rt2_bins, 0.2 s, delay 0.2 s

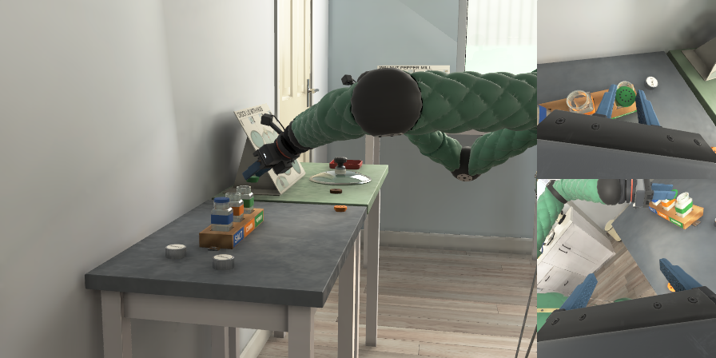R 650 -45 1006, -9 87 -49, 91 -13 -39, 110. L 846 236 900, 78 -24 -57, -30 -95 0, 34. Camera 111 1832 1188, 39 -90 -17, -92 -40 -1

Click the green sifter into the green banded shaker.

0 128 128 128 128 128 128 0 128 128 128 128 128 128 199
